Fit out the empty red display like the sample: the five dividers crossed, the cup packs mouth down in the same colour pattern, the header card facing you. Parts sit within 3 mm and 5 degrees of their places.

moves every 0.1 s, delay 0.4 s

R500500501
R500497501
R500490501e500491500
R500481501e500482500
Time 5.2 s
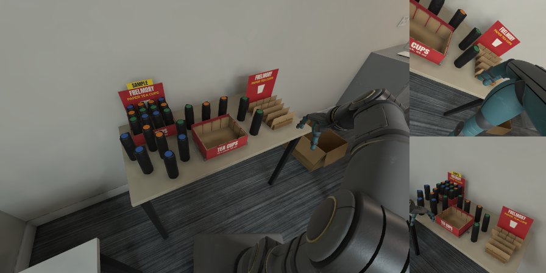C546 R583598347500600500498500600081t513490603i518589604m503590605e539547260

R501473500e500474500
R501470500e500471500
R501472500e500471500
R500479501e500475500
R500488501
hold
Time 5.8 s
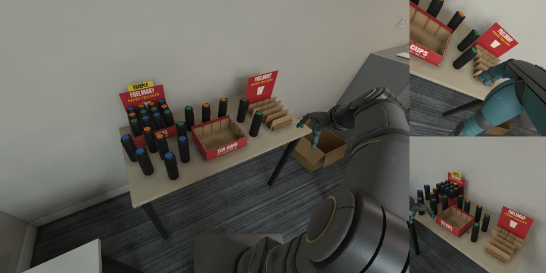C546 R581596345500600500498500600081t513490603i518589604m503590605e536545257

hold
hold
hold
B502497502
B506491506
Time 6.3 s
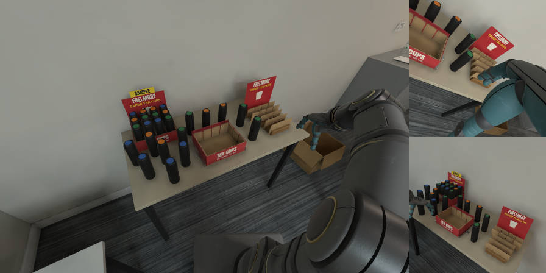C545 R584598350500600500498500600081t513490603i518589604m503590605e540547263

B512484510
B518477515
B523470520
B528464524
B532459528
B535454531
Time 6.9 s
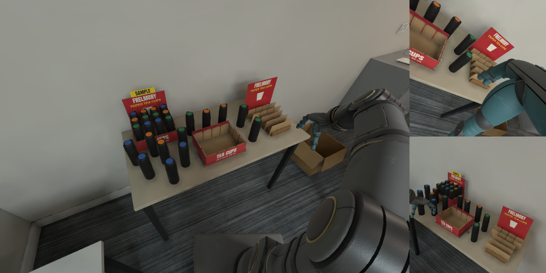C546 R587594350500600500496500600081t513490603i518589604m503590605e544544262

B538450534
B541447535
B543445537
B544444538
B545444538
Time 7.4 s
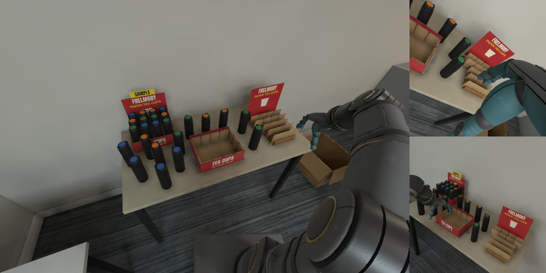C545 R590599350500600500494500600081t513490603i518589604m503590605e549549261

B544445537
B542446536
B539449535
B537453532
B533457529
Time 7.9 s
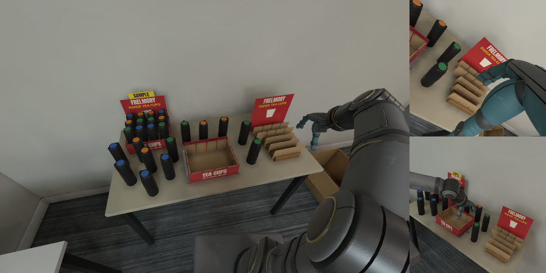C545 R588598354500600500494500600081t513490603i518589604m503590605e547547264

B529462525
B524468522
B520474517
B514481513
B509488508
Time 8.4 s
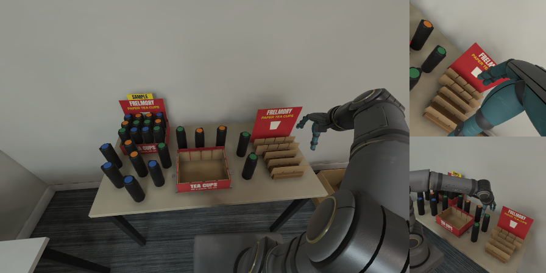C546 R585598351500600500496500600081t513490603i518589604m503590605e543548263

hold
hold
hold
hold
hold
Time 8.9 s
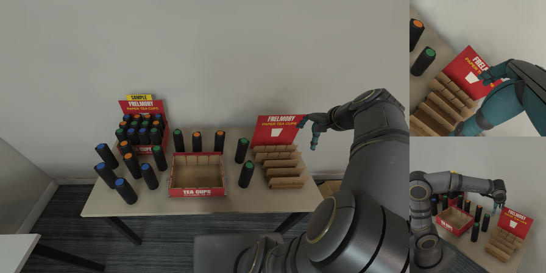C545 R584597348500600500497500600081t513490603i518589604m503590605e540546259

hold
R502501504
R505504512498500498500
R509509524497500497500
R513516538496499495500
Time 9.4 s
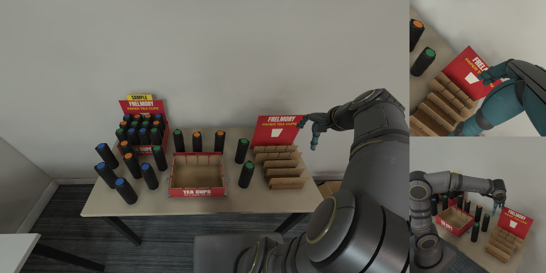C545 R584597347500600500498500600081t513490603i518589604m503590605e540546259

R515523550496499495500
R517530559497498496500e530512552
R517537564e536518554
R517541565500498500500e541524552
R515542562503499502500e541529547
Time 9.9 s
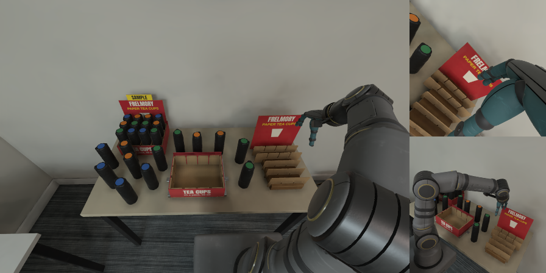C545 R588601357504600496497504600081t513490603i518589604m503590605e545547269

R514540556504500504500e539531540
R512535547505501505500e533530532
R510527535505502505500e526525523
R507518523e518517514
R504510512e510509506
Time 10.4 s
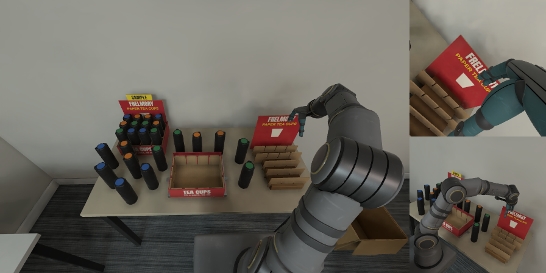C545 R594617383504600496495505600081t513490603i518589604m503590605e559556289

Re504504502
R501501502501500500500
hold
hold
hold
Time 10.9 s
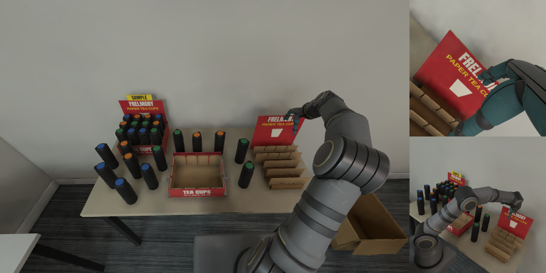C545 R596623391500600499496501600081t513490603i518589604m503590605e566563295

R500506499t500505501i500495501m500494500
R499514499t500511501i500489501m500489500
R500529499t500511501i500488501m500488500
R500542499t500512500i500488500m500488500
R500554499t500511500i500489500m500488500
R500560500t500512500i500489500m500488500
R500563500t500513500i500489500m500488500
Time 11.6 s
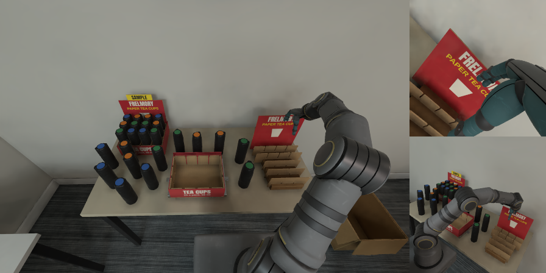C545 R596626391500600500496500600073t513497605i518581606m503582605e567563295

R500563500t500511500i500488500m500488500
R500562500t500510500i500489500m500489500
R500557500t500509500i500494500m500495500
R500546500t500503500i500496500m500496500
R500533500t500504500
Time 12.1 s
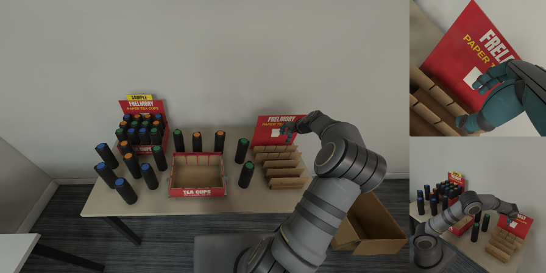C545 R596650390500600500496500600035t513515605i518562606m503562605e572570299

R500519500t501506498i500494498m500496499
Rt500502500i500499500m500499500
R500503500
hold
Ri500501500
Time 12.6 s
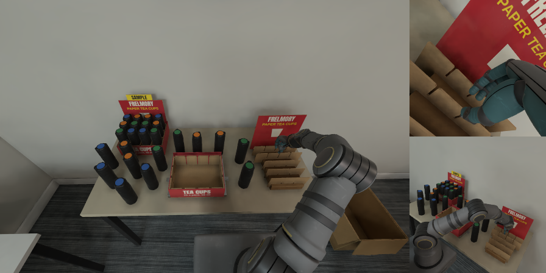C545 R596667390500600500496500600018t513524604i518554605m504555605e577578303

hold
R500501500
R500507500
R500515500t500504500i500497500m500497500
R499521500500501501500t500506500i500495500m500495500
R499523500t500506500i500495500m500495500
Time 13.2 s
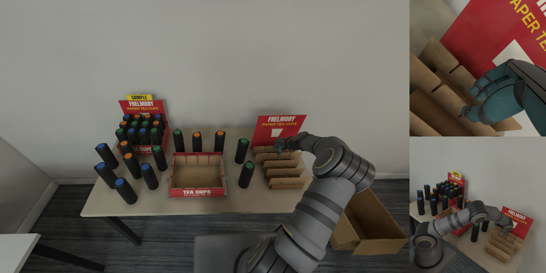C545 R596669390500600500496500600018t513524605i518554605m503555605e577579303

R499517500t500506500i500494500m500494500
R500510500500500500500t500506500i500494500m500494500
Rt500505500i500494500m500494500
R500501500t500505500i500494500m500494500
Rt500507497i500496498m500498498
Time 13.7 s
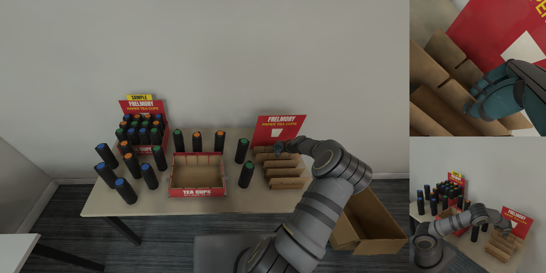C545 R596676390499600500497500600005t513531605i518548606m503548606e579583304

Rt501513494i499493496m500497497
Rt502518492i499491495m500496497
hold
R500498500i499489495m501494497
R500491500
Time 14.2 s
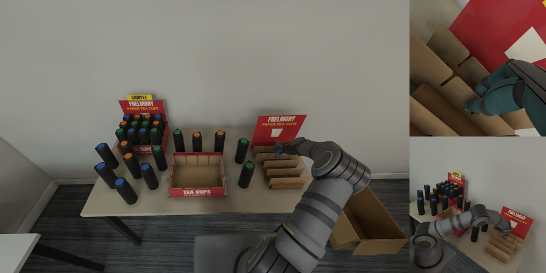C545 R596676390499600500497500600000t513533605i518544606m503545605e579583304

R500482500
R500471500
R500460500
R500448500
R499437500
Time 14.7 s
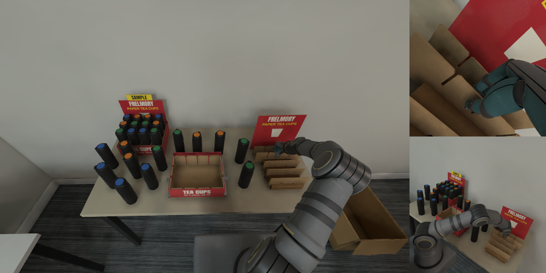C545 R596674390499600500497500600000t513534604i518545605m504545605e579582304

R497431499
R493428497
R483430494
R472436491
R458447487500500499500
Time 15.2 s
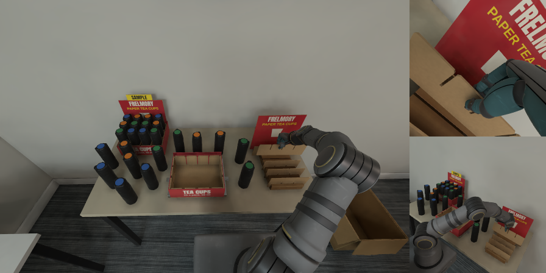C545 R596654390500600500497500600000t513534604i517545605m504545605e573571300

R446461483
R437477480501500499500
R433490479
R431499478
R430503478500500499500
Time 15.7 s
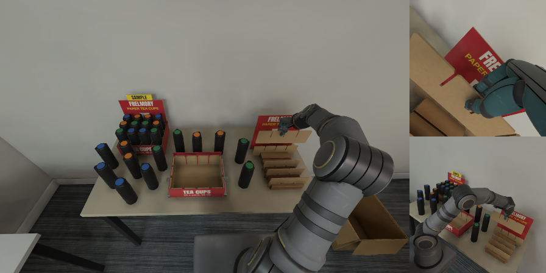C545 R584630387500600500497500600000t513534604i517545605m504545605e561558291

R430506478
R430506478501500499500
R430507478
R430506477
R430507478501500500500
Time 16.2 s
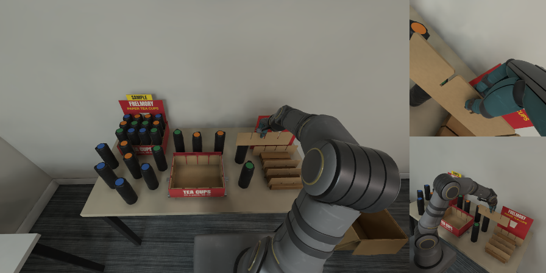C545 R554629377502600501497499600000t513534604i517545605m504545605e548550281

R430507478
R430507478501501500500
R430506478
R430506478
R430507479501500500500
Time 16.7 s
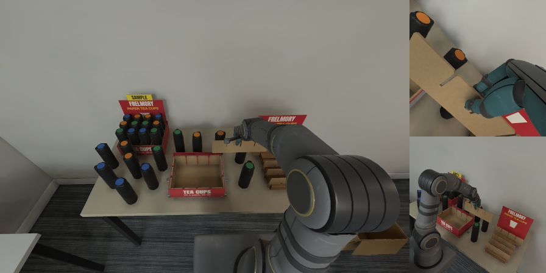C545 R527632368503600503497497600000t513534604i517545605m504545605e539547274

R432514479501500499500
R437523481
R447536484
R460546488
R475545493
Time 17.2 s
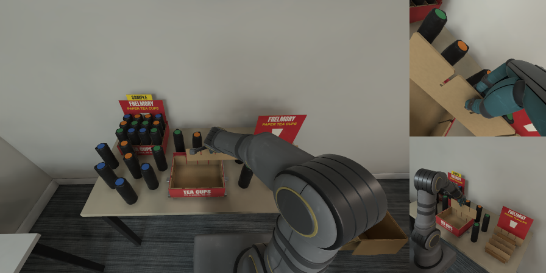C545 R499636359504600504497496600000t513534604i517545605m504545605e535548274

R487537496
R496523498501501500500
hold
R501504500
hold
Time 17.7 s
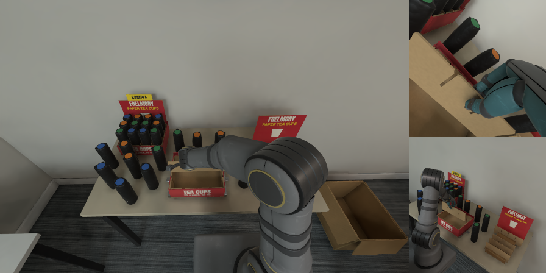C545 R486650355505600504497496600000t513534604i517545605m504545605e528552285

hold
hold
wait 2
R501499501
hold
hold
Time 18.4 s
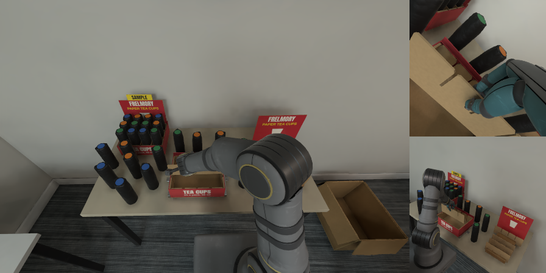C545 R486653355505600505498495600000t513534604i517545605m504545605e527553287

hold
R502502500500499499500
R503505500
R503509499499499499500
R502511500
R500510500
R499508501
R500507500500500501500
R501506500500500502500
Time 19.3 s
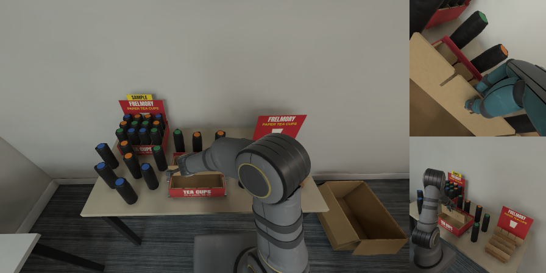C545 R486655355506600504497496600000t513534604i517545605m504545605e526554288

R502508500500500504500m500495498
R503509501500500505500
R503507501
hold
R502502500
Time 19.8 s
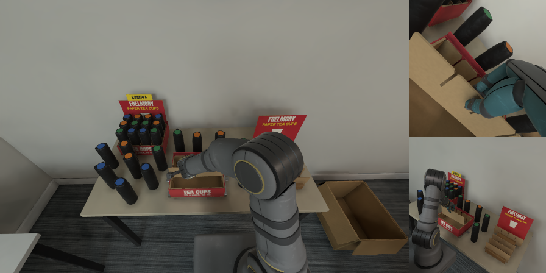C545 R486659355504600504497496600000t513534604i517545605m504545605e525555290

hold
hold
hold
R501505500
R501511500
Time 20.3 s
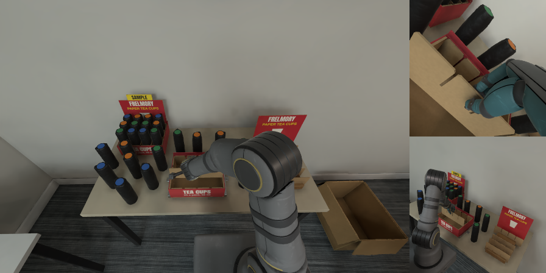C545 R487661355501600504497496600000t513534604i517545605m504545605e525555291

R501523500500500499500
R501533501
R501536500
R500533500
R501525500501500500500
R501518500t502512495i500492496m500496498
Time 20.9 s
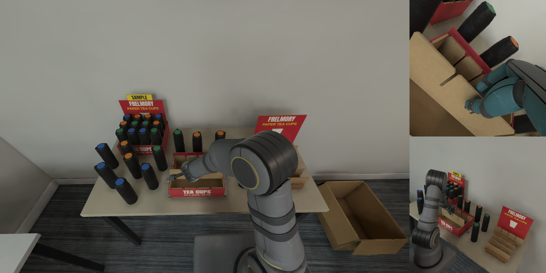C545 R487665355502600504498496600000t513534604i517545605m504545605e523558294

R501511500t501504499i500497499m500499500
Rt500499500i500501500m500501500
Rt500499500i499501500
Rt500498500i499502500m500502500
Rt500498500i500502500m500503500
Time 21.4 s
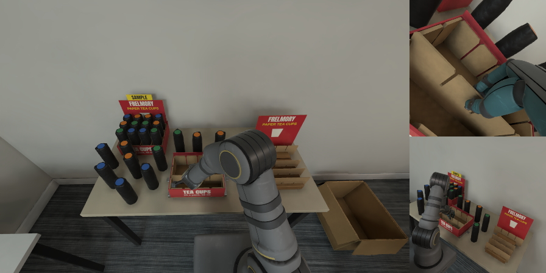C545 R487677355502600505498495600000t513534604i518545605m504545605e520563301

Rt500494500i500506500m500506500
Rt500493500i500507500m500507500
hold
Rt500496500
hold
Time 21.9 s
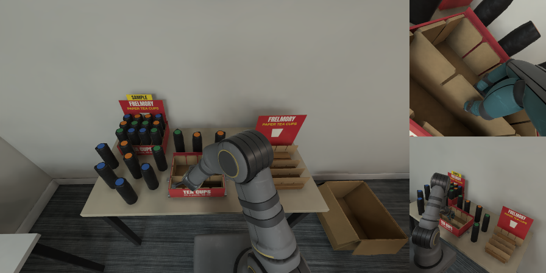C545 R487677355502600505498495600006t513530605i518548605m504549605e520564301

hold
hold
hold
R501491500
R501481501
R502463501
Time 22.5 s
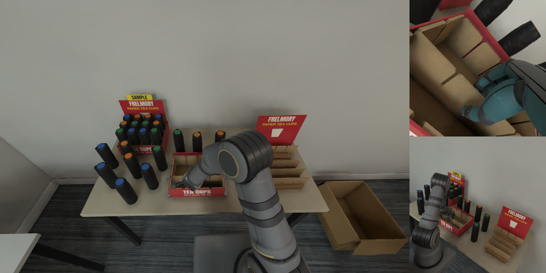C545 R487677355502600505498495600018t513524605i517554605m504554606e520564301

R505449502
R515441507
R528442512
R543452518499500501500
R555463524
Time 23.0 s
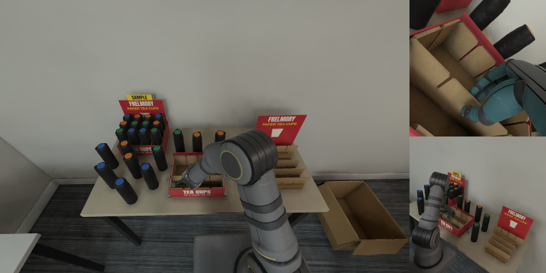C545 R487670355502600505498495600018t513524605i517554605m504554606e523559295

R562472527
R566477529499499500500
R567478529
R567479529499499500500
R567479529
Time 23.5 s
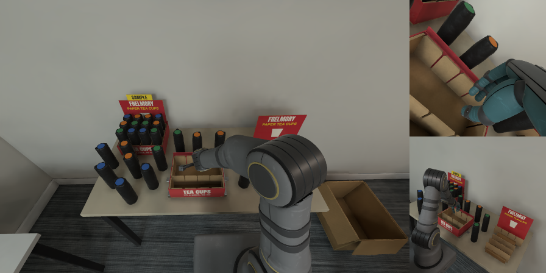C545 R501651361501600504498496600018t513524605i517554605m504554606e533551284

R567479529
R568479529
R568479529499500501500
R568479529e546513508
R568479529
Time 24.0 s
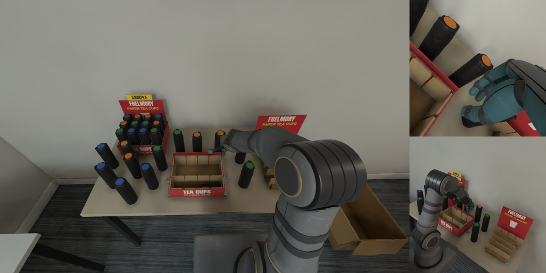C545 R529642374501600503497497600018t513524605i517554605m504554606e543550283

R568479528
R568479528499500500500
R568480528
R567480529
R567480529
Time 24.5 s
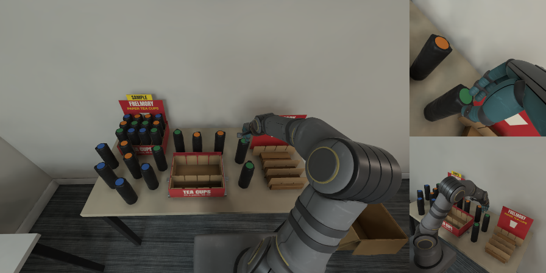C545 R552634384500600501497499600018t513524605i517554605m504554606e560555287

R566483528500500500500
R563498526
R556517523499500500500
R539540516
R522557510500500500500
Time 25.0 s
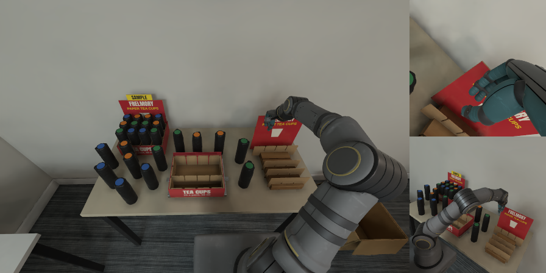C545 R581626397500600500497500600018t513524605i517554605m504554606e573566294

R510568504
R503572501
R501573500
R500569500
R499557500e508527507
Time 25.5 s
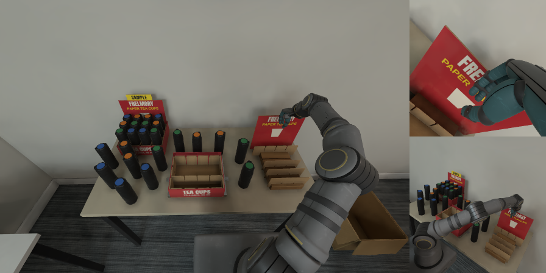C545 R596637403499600499496501600018t513524605i517554605m504554606e579581303

R499542500
R499525500
hold
R500504500
hold
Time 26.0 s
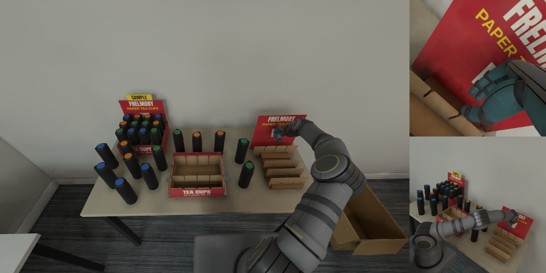C545 R596666403499600499496501600018t513524605i517554605m504554606e583591306

hold
hold
hold
hold
R499499499
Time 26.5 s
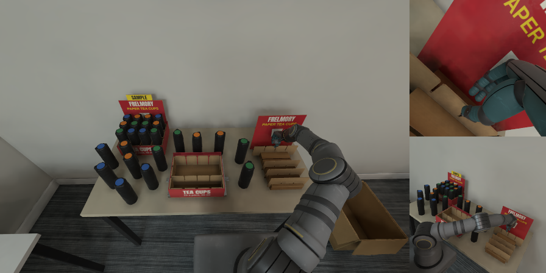C545 R596669403500600500497500600018t513524605i517554605m504554606e583593306

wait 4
R500507500
R499515500t500503500i500497500m499497500
R499521500t500505500i500494500m499494500
R499521501t500505500
R499516501t500505500i500494500m500494500
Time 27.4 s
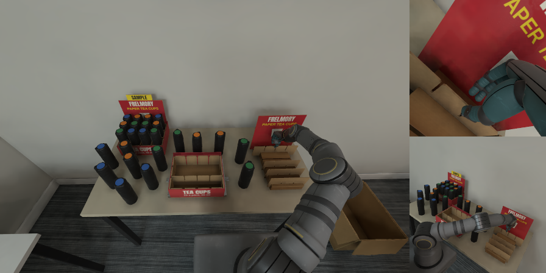C545 R596670403500600500497500600018t513524605i517554605m504554606e583593306

Rt500505500i500494500m500494500
Rt500505500i500494500m500494500
Rt500505500i500495500m500495500
Rt500503499m500498499
Rt501509496i500494497m501497497
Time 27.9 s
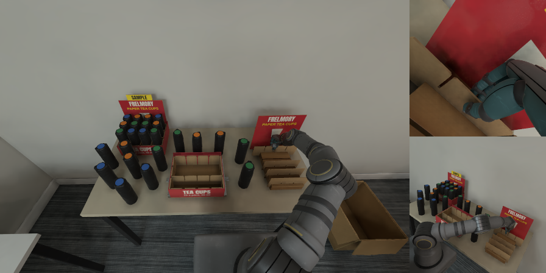C545 R595676403500600500496500600004t513530605i517547606m503547606e583597307

Rt501515494i499490496m501496497
Rt502517493i499489495m501495497
R500498500
R500491499
R500482499
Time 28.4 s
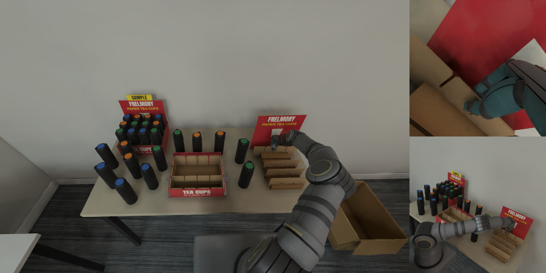C545 R595676403500600500496500600000t513532604i518543606m504544605e583597308

R500470500
R500460500
R500447500
R500437500
R498430499
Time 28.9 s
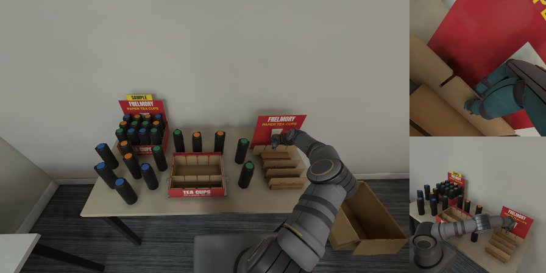C545 R596671403500600500497500600000t513533604i518543605m504544605e583594307

R496427497
R489427494
R480432490
R466446482500500500500e484459475
R453462476500500499500e480456470
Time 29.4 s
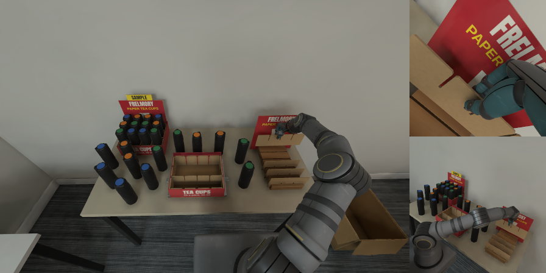C545 R595648403500600500497500600000t513533604i518543605m504544605e580583303

R443482470
R437496468500500499500
R434506468
R433509469501500499500
R432511471
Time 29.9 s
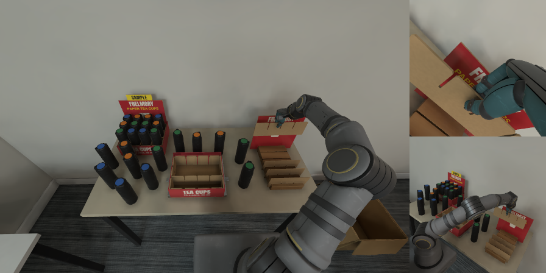C545 R582628396501600501497499600000t513533604i518543605m504544605e574566293

R431511473
R430510476
R430510478500500499500
R429510481501500499500
R429510483
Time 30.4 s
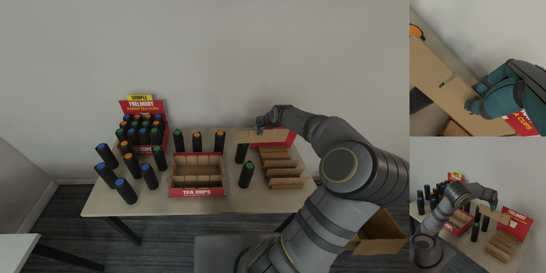C545 R553632383502600502497498600000t513533604i518543605m504544605e559554285

R428509484
R428509486
R427509488501500500500
R427509490501501499500e481506513
R427510492
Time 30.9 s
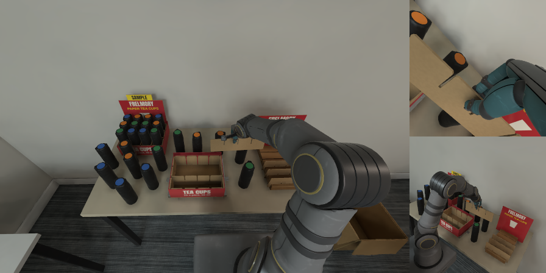C545 R525636375503600502497498600000t513533604i518543605m504544605e544550282

R429513493
R438524495501500500500
R451536496
R469540498501500500500
R483534499
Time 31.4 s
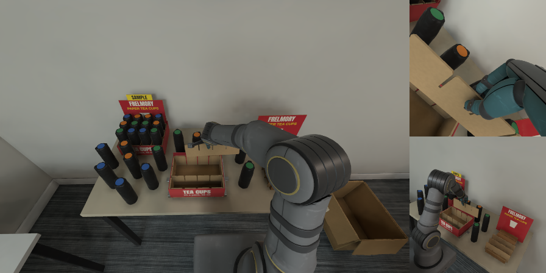C545 R496640372505600503497497600000t513533604i518543605m504544605e536552288

R494522499
hold
R500504500
hold
hold
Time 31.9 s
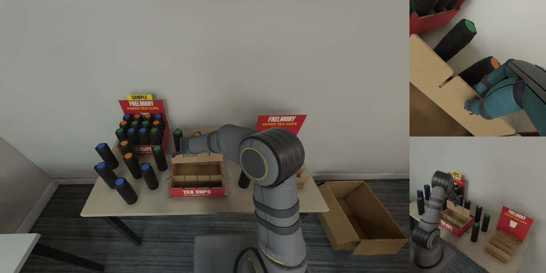C545 R486652371505600504497496600000t513533604i518543605m504544605e529558297

hold
hold
hold
hold
R502499500
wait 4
R501503500501500500500
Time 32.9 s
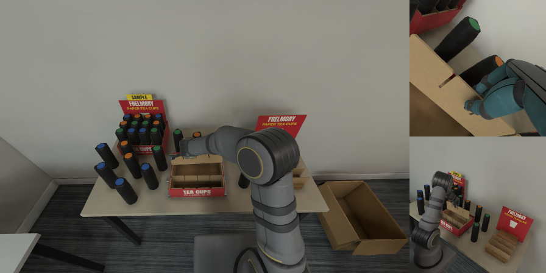C545 R486653371505600504497496600000t513533604i518543605m504544605e528558297

R501505500502501500500
R502509499t503516493m500495498
R502510500
R500510500501500500500
R499508500
R500507500501500501500
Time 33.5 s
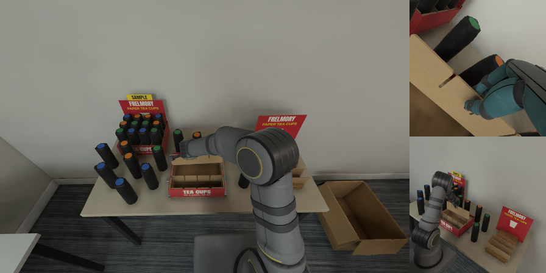C545 R486655371505600506498494600000t514533604i518543606m504544605e528558297

R501506500500500502500
R502507500500500504500
R503509500500500505500
R503508500
hold
